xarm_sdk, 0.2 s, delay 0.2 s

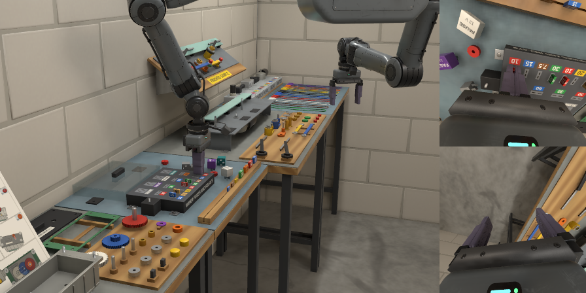R 504 -217 176, 0 0 -100, 0 100 0, 94. L 187 414 50, 0 0 -100, -86 51 0, 4. Base. Camera -1393 677 610, 94 -20 -29, -21 -98 0
right.set_servo_cartesian([504.0, -217.1, 176.3, 180.0, 0.0, 180.0])
right.set_gripper_position(850)
left.set_servo_cartesian([186.7, 414.2, 49.7, 179.9, -0.1, -121.0])
left.set_gripper_position(36)
base.move(0.0, 0.0, 0.0)

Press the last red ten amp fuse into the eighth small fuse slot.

right.set_servo_cartesian([504.1, -217.8, 176.3, 180.0, 0.0, 180.0])
left.set_servo_cartesian([187.5, 413.8, 61.9, 180.0, -0.4, -121.0])
left.set_gripper_position(0)
base.move(-0.1, -0.1, 0.0)
